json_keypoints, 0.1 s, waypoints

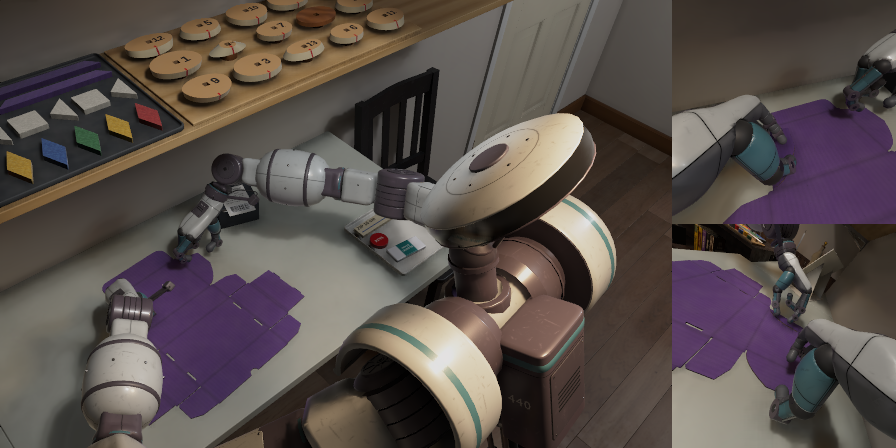R 835 -3 828, -2 12 -99, 5 99 11, 29, tips 24 24 134, 24 92 135, 8 54 93. L 792 207 825, 10 -38 -92, -99 -6 -8, 12, tips 28 -38 150, 24 -87 155, 9 -54 86. Base. Camera -151 662 2087, 45 -56 -69, -73 -67 7
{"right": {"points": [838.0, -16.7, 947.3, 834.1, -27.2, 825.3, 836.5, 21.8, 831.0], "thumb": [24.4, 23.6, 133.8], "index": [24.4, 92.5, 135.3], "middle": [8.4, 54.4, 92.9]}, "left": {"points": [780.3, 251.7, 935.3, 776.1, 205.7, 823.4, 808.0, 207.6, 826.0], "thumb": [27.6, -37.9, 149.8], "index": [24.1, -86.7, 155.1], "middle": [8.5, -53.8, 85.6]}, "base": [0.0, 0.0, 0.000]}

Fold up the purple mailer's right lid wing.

{"right": {"points": [840.5, -17.6, 930.7, 840.1, -32.2, 809.0, 837.7, 17.2, 813.2], "thumb": [23.8, 23.5, 133.5], "index": [23.9, 93.2, 135.3], "middle": [8.4, 54.4, 93.1]}, "left": {"points": [782.5, 253.4, 926.8, 774.9, 207.2, 814.8, 810.0, 209.6, 817.0], "thumb": [24.6, -33.8, 137.8], "index": [23.1, -93.7, 155.1], "middle": [8.5, -53.8, 81.6]}, "base": [0.4, 0.8, 0.000]}
